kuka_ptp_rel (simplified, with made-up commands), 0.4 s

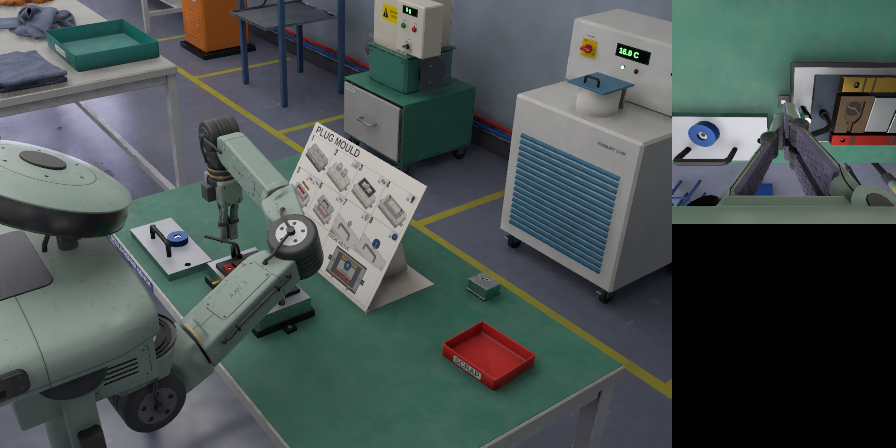R joints -4 109 -78 83 -71 104 91, 584 404 100, -1 0 -100, 0 -100 0, 0. Torso joints 506. Base. Camera -38 -960 984, 48 72 -50, 83 -56 0

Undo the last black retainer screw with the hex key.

PTP_REL {A1 7.65, A2 0.37, A3 4.20, A4 14.01, A5 3.88, A6 -1.17, A7 7.39}
